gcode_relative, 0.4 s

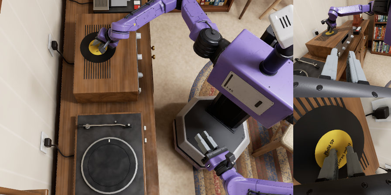R 316 -687 169, 26 -52 -82, 36 -74 57, 22. L 389 -37 335, -32 -93 -16, -88 35 -32, 22. Camera 751 -50 1416, -29 -21 -93, -67 74 4

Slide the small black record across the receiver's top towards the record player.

T1 G91 G1 X17.8 Y70.0 Z-0.1 A0.0 B0.0 C0.0 S22.0
T2 G91 G1 X-9.3 Y-60.7 Z-39.5 A-2.2 B-14.2 C0.6 S21.9
